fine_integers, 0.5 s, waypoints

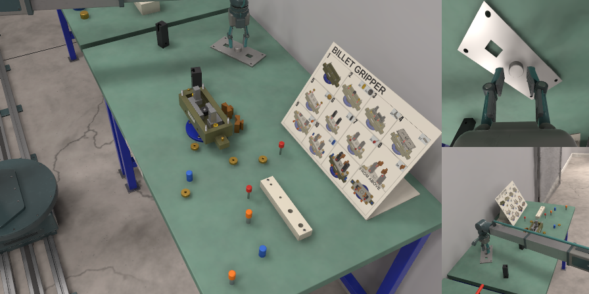R 1000 -268 42, 0 0 -100, 93 -36 0, 40. Base. Camera 265 -1537 1027, 32 61 -73, 89 -46 0
100007,-26816,4177,-25859,-17811,35,3976,0,0,0

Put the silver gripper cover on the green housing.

100153,-26899,2483,-25861,-17815,28,1777,0,-1,0
